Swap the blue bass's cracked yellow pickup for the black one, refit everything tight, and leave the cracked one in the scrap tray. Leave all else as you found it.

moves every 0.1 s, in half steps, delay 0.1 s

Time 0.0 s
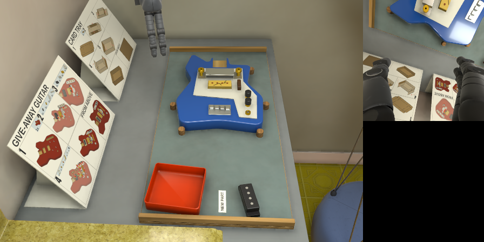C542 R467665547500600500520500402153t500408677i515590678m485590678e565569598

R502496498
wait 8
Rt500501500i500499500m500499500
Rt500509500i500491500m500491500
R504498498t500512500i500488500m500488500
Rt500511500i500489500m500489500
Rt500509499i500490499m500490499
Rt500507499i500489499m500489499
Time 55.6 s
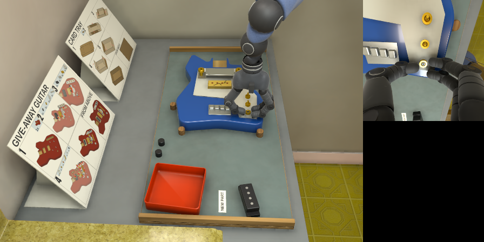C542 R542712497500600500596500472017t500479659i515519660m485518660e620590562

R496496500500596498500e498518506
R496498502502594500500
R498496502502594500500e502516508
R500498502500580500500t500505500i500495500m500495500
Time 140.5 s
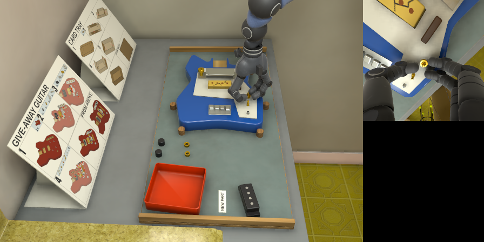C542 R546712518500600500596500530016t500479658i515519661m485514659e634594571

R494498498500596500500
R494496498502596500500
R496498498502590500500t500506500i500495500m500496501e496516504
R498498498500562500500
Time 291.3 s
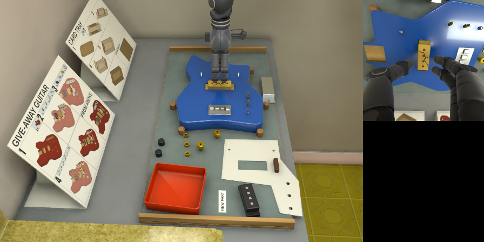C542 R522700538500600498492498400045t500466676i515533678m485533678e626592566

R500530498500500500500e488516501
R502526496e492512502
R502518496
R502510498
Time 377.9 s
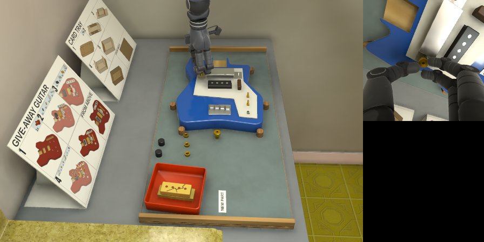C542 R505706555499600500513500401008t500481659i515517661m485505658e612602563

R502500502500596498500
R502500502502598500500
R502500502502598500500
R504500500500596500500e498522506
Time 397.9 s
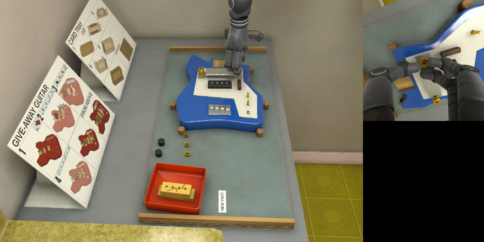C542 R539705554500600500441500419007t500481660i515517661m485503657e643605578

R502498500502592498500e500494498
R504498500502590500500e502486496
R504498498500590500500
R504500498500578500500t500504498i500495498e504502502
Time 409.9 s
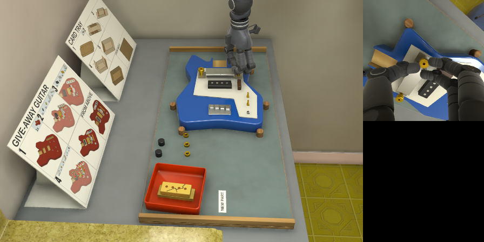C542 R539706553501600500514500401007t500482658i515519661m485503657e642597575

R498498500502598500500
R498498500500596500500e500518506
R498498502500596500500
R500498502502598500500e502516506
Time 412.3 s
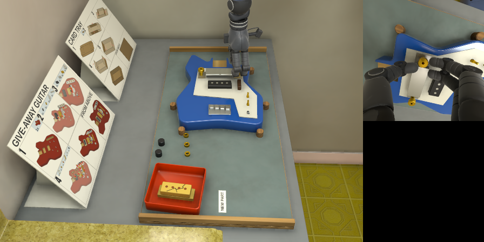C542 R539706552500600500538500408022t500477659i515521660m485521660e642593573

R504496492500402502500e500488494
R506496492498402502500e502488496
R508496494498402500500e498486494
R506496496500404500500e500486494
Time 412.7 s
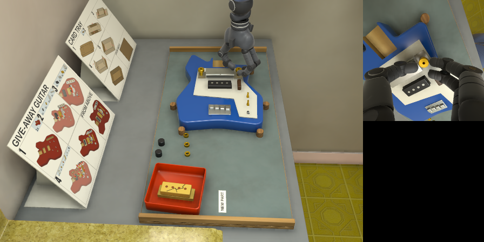C542 R540706551500600500591500458022t500477659i515521660m485521660e642589572

R506496496500402502500
R508496498500402500500
R508496500500402500500e500482492
R506496500500402502500e502480492
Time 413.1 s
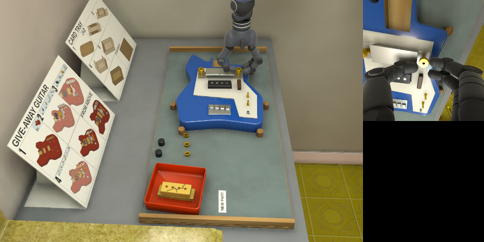C542 R541706551500600500596500530022t500477659i515521660m485521660e643585570

R508496500500402502500
R506496500500404500500
R506498502500402500500e497482488
R502498502498408500500t500505500i500496500m500496500
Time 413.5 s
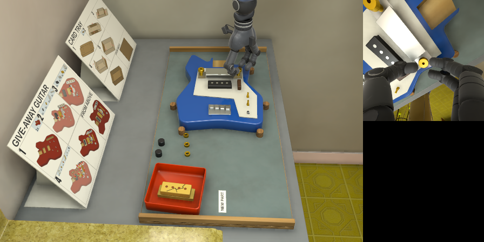C542 R542706552500600500558500581022t500477659i515521660m485521660e643581568

R504496502500436500500i500495500m500495500
R502496500500466500500t500505500i500495500e502512508
Rt500499500i500498500m500495500
R502498500500498500500i500500499m500495500
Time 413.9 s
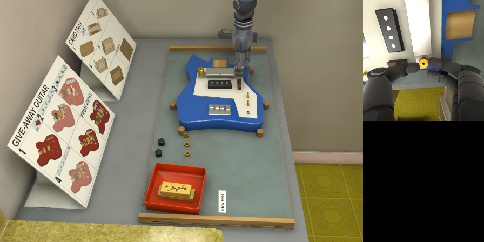C542 R542706552500600500521500598014t500481659i515518661m485516660e644581568

Rm500495500
Rm500495500
R500498496m500495500
R500498496500510500500m500495500e499524512
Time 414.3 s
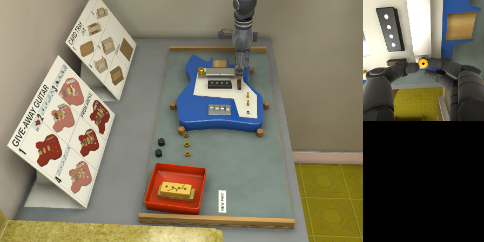C542 R542706552500600500521500598013t500480659i515518660m485511660e644581568

R500496496500524500500t500503499i500498499m500500499e503540522
R500498496500552500500t500504498i500497499m500500499
R500498492502578500500t500505498i500496499m500500499
R498498492502592500500m500498499
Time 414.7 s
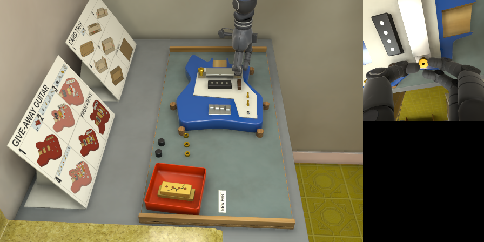C542 R542706552500600500555500584010t500481658i515517660m485509659e645587572

R496498492500596500500t500505498i500496499e496522508
R496498494500598500500t500506498i500495498m500498499e492518504
R496498496500598498500t500506497i500494498m500498499
R494498496500596498500t500507497m500498499
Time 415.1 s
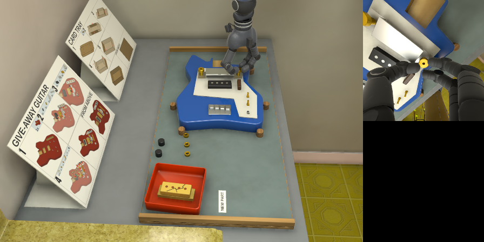C542 R541706551500600500594500534009t500481659i515518660m485507658e644591573

R496498496500594500500i500493497m500498499e492520506
R496498498502592500500e492504500
R496498498502590500500e492504500
R496498500500594500500
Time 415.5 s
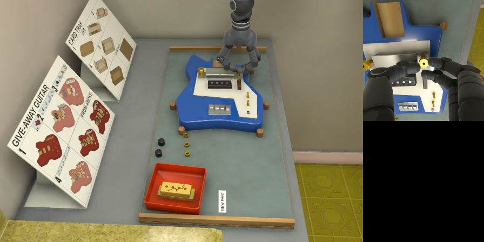C542 R540706551500600501590500457007t500482659i515518660m485505657e642593573

R496498500500598500500e496518506
R498498500500598500500
R498500500500598500500
R498500502500596498500e496520506
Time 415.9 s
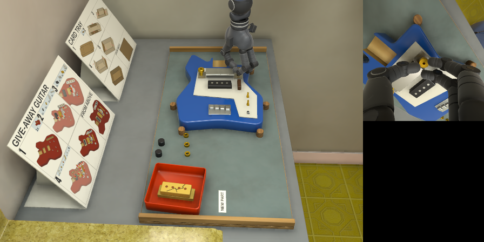C542 R539706552500600500538500408007t500482659i515518660m485505657e642597575

R500500502502596498500
R500498502502596500500
R500498502500598500500e502520508
R502500502500598500500
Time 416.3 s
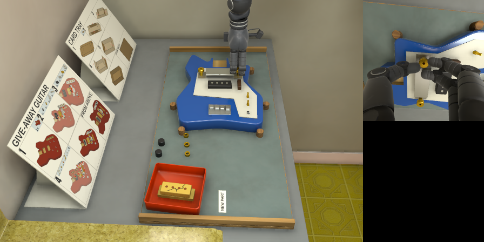C542 R539706553500600500476500403007t500482659i515518660m485505657e642600576

R502500500502598500500
R504500500502598500500e504518508
R504498500500596500500
R504500498500598500500e504516506
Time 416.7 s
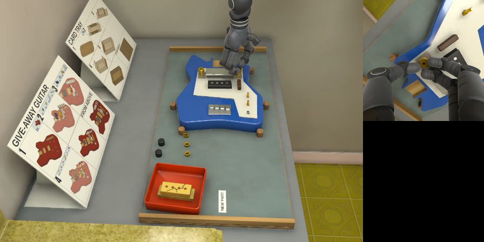C542 R540706554500600500412500452008t500482659i515518660m485505657e643603578

R504500498500598500500t500506497
R502498498500576500500t500503499i500497499e502504502
R502498498500546500500t500499500i500501500
R500500496502516500500t500498500i500502500m500502500
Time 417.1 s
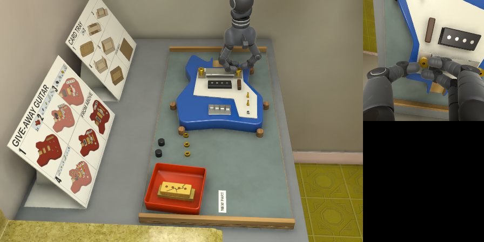C542 R541706555500600499400500506008t500481659i515518660m485505657e645604578

R498500496500488500500t500497500i500504500m500504500
R496496496500454500500t500496500i500505500m500505500e496492496
R496496496500424502500t500495500m500512501
R496496496500408502500i500501500m500512502e494488494
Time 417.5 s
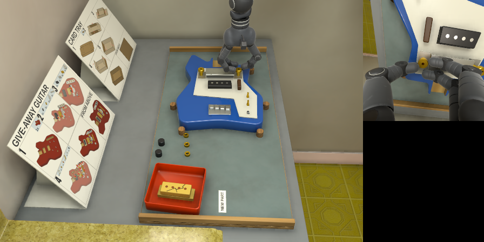C542 R540707554500600500401500485015t500478659i515522660m485509657e644602577

R496496496500404500500t500499499i500499500m500510502
R496496494500404500500t500502500e490484491
R498498492500402500500t500502500
R498496492500402502500m500501501
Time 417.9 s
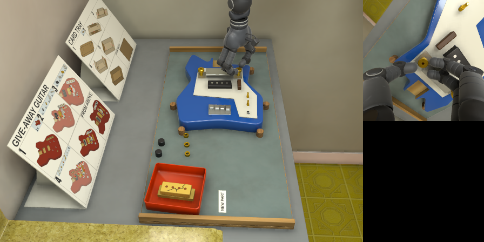C542 R539707554500600500444500417022t500477659i515521660m485520659e642598575

R498496492498402502500e494488494
R500496492500402500500e492484492
R503496490500402500500e492486492
R503496490500402500500e496488494
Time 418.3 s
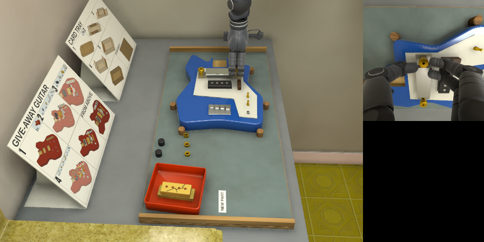C542 R539707552500600500514500401022t500477659i515521660m485521660e642595574

R504496492500402502500e498488494
R504496494500402502500e500490496
R506496494500404500500
R506496492500402500500e498482492
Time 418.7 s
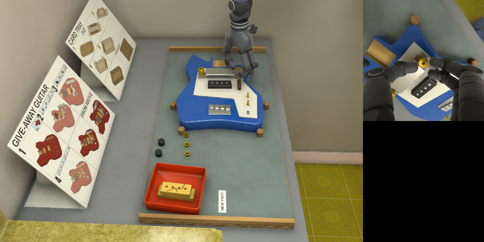C542 R539706551500600500571500430022t500477659i515521660m485521660e642591573

R506498494498402500500e500482492
R506496496498402500500
R508496498500402500500
R508496498500402502500e504484494
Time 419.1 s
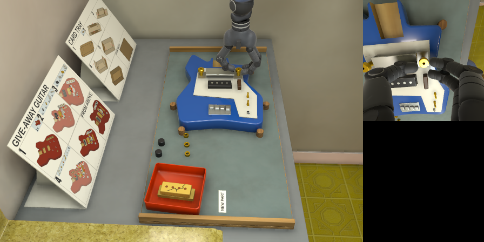C542 R541707551501600500600499506022t500477659i515521660m485521660e642587571

R508496500500402502500e504482492
R508496500500402500500e502482492
R506498500498404500500e502486494
R504496502498404500500
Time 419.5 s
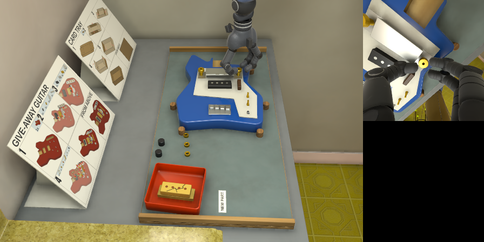C542 R542707551500600500570500572022t500477659i515521660m485521660e643582569

R504496504500406502500
R504496504500422502500t500505500i500495500m500495500
R502496500500452500500
R500498498500480500500t500505500i500495500m500495500e496510504
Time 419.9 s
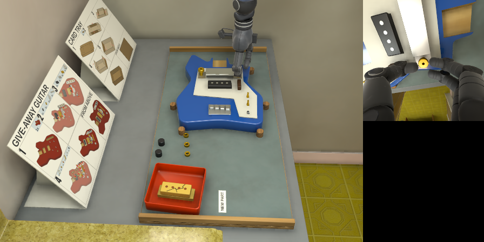C542 R542706552500600500521500598016t500480659i515518660m485518660e644580568

R502498498500494500500t500499500i500495500m500495500
Ri500499500m500495500
R502498498m500495500
Rm500495500
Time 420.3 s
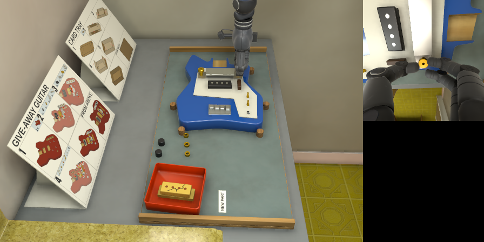C542 R542707553500600500519500598013t500479659i515517661m485513660e644581568

R500496496500506500500m500495500e498516508
R500496496500514500500t500503499i500497499m500499499e501532518
R500498496502536500500t500506497i500495498m500498498
R500498492502568500500t500509495i500492496m500497496
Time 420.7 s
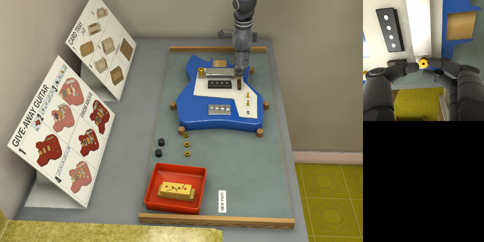C542 R542706552500600500532500595011t500480659i515517661m485509659e644585570

R501498490500590500500t500510495i500492496m500496497
R498498492500596500500t500510495i500490495m500496498
R498498492500596498500
R496498492500596498500i500489495e490520505
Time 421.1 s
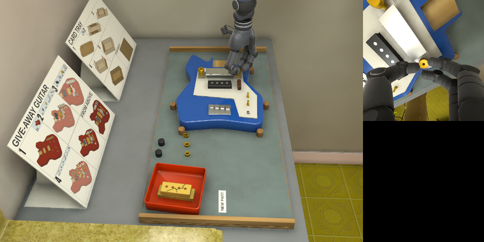C542 R541706551499600500580500561008t500481659i515518661m485505657e644590573

R496498494500596498500e492516504
R496498494502596500500
R498498494502582500500
R498498494500556500500
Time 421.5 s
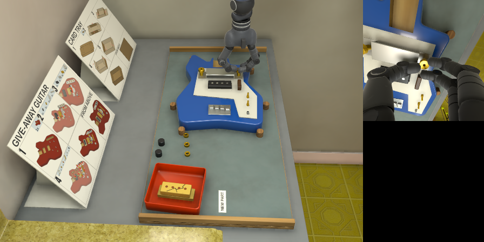C542 R540706551500600500600500495006t500483658i515518661m485504656e643593574

R498498494500536500500
R500496496500498500500
hold
Rt500508496i500487494m500498500
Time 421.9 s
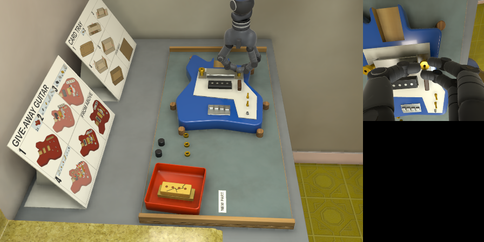C542 R540706552500600500598500481005t500483658i515517661m485504656e643594574

hold
hold
R500498496t500510495i500486493m500498500
R500498496500504500500t500515492i500482491m500495498
R500498496500512500500t500517490i500480489m500493496
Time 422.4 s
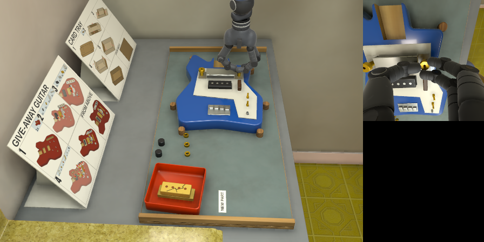C542 R540706552500600500598500480003t500484658i515517661m485501656e643594574

R500498494502524500500t500517490i500479489m500493497
R500498494502530500500i500478488
R502496498500498500500
R502496496t500517489i500480490
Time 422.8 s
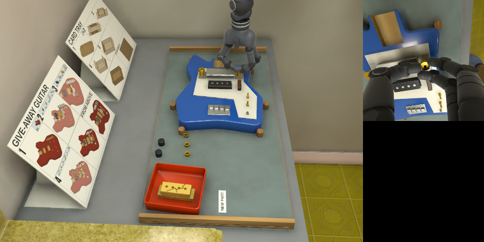C542 R540706552500600500596500472000t500485659i515516662m485497655e643595574

Rt500519488i500479489m500495497
hold
hold
R502496498
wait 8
R502496498t500512493i500486494m500496498
Rt500502499i500497499m500499500
Rt500499500i500501500m500501500
Rt500497500i500503500m500503500
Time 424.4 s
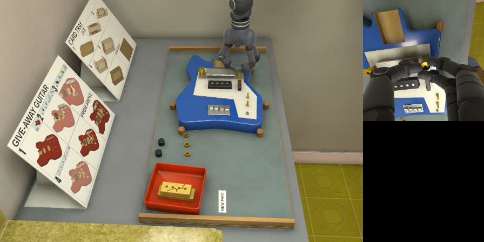C542 R540706552501600500596500472000t500485660i515516663m485498656e643595574

Rt500496500i500505500m500504500
Rt500492499i500509499m500517502
Ri500507498m500520503
Ri500502498m500517503
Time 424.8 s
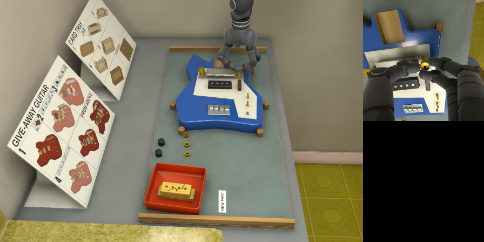C542 R540706552500600500596500472017t500478659i515523662m485511658e643595574

Rt500499500m500510502
Rm500507502
Rm500506502
hold
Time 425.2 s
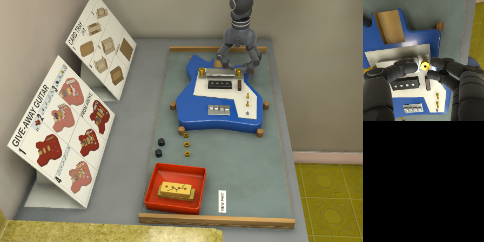C542 R540706552500600500596500472023t500477659i515522661m485521660e643595574

Rm500501501
Rm500499500
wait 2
R503500488
R505502478
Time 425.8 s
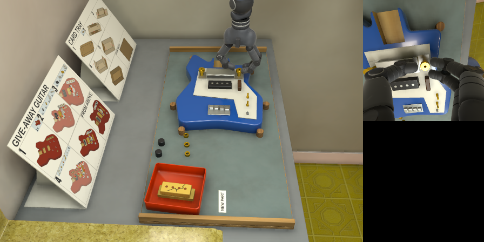C542 R540706552500600500596500472023t500477659i515522661m485522660e643595574

R505500482500500502500
hold
hold
hold
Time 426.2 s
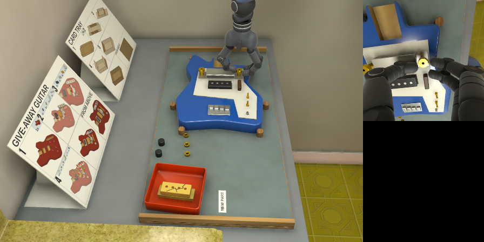C542 R541707550500600500596501472023t500477659i515522661m485522660e644596575

R500496498t500505500i500494500m500495500
hold
R500496498m500495500
Rt500499500i500494500m500495500
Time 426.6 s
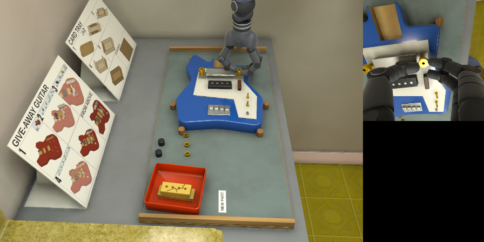C542 R541706550500600500596500472014t500481659i515518661m485517660e643595575

Ri500499499m500495500
Rm500495500
Rm500495500
Rm500495500
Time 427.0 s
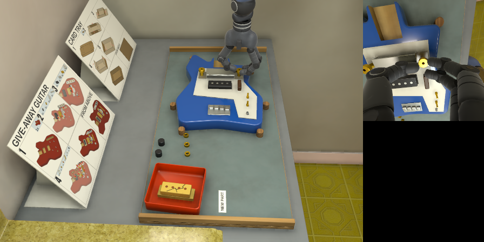C542 R541706550500600500596500472013t500479659i515517660m485512660e643596575

Rm500495500
Rt500503499i500498499m500499499
Rt500504498i500497499m500500499
Rt500505498i500496499m500500499
Rm500499499
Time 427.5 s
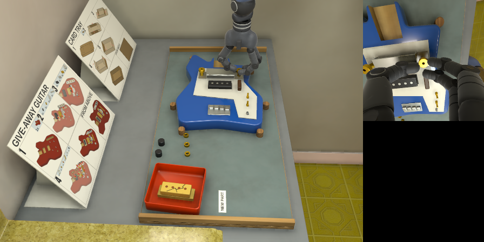C542 R541706550500600500596500472010t500481659i515518661m485509659e643596575

R502496498500502500500t500504498i500495498
R500496498500508500500t500505498m500498499
R500496498500516500500t500506497i500494497
R500496498500526500500m500498499
R500498498500534500500t500506497i500493497m500498499
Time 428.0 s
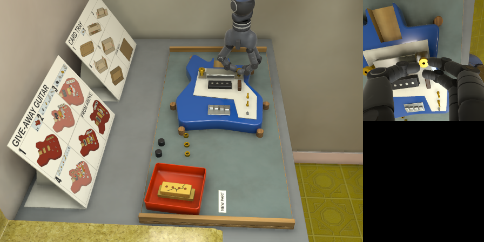C542 R540706550500600500592500461009t500481659i515518661m485507658e643596575

R500498498500536500500t500507496
R500498500502536500500i500491496m500498499e494504500
R502498500502528498500
R502498500500518500500
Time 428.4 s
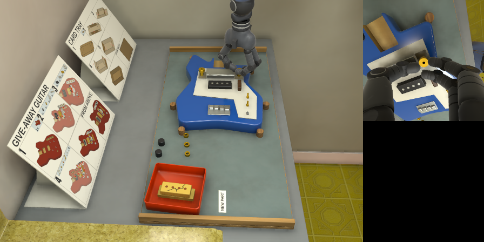C542 R540706550500600500581501441008t500481659i515518661m485505657e642597575

R502498500500514500500t500509495i500490495m500499499
R502496498500500500500
hold
Rt500510495i500489495m500498500
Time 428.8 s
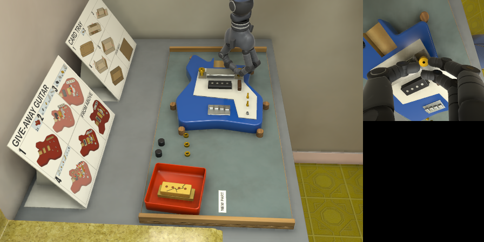C542 R539706550500600500578500438007t500482659i515518661m485504657e642597575

Rt500511494i500487494m500497499
hold
hold
R502498498500506500500t500512493i500486493m500498499
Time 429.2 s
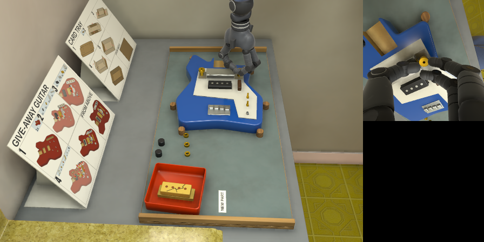C542 R539706550500600500578500438006t500482659i515519661m485502656e642597575

R502498500500516500500i500485493
R502498500502514500500t500513492
hold
hold
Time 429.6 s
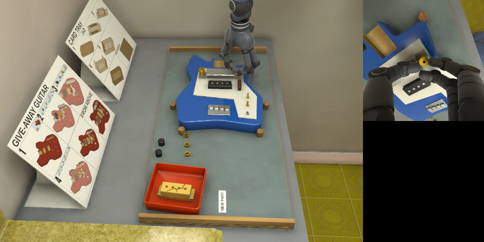C542 R539706550500600501573501432005t500483660i515519661m485500655e642597575

R504500498t500512492i500486493m500499499
Rt500505497i500494498m500499500
Rt500499500i500501500m500501500
R504494498t500498500i500502500m500503501
R504480500t500496500i500504500m500504501
R498466500t500500499i500501500m500501500
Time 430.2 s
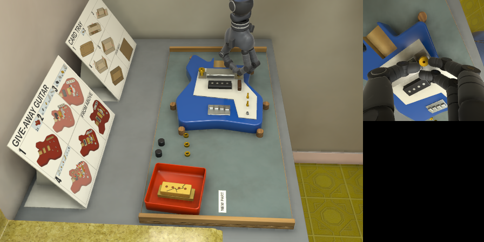C542 R540705550500600501573501432008t500481660i515520661m485502656e643597575

R470464498500492500500t500495500i500505500m500514502
R442474501500482500500t500494499i500506499m500519503e445482473
R422486504500476500500t500495499i500504499m500518503e430484466
R416492505500474500500i500500499m500511502e424492464
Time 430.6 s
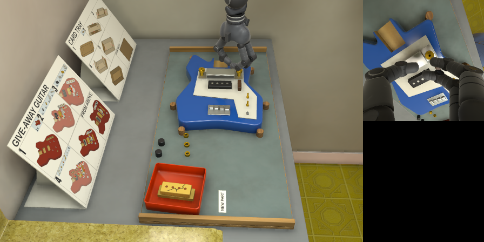C542 R531700551500600500579500439022t500476659i515525661m485516658e633593570

R422496506500476500500m500505502e428498464
R432496504502480502500e436500466
R442494503502482502500e448500471
R452494501502484502500
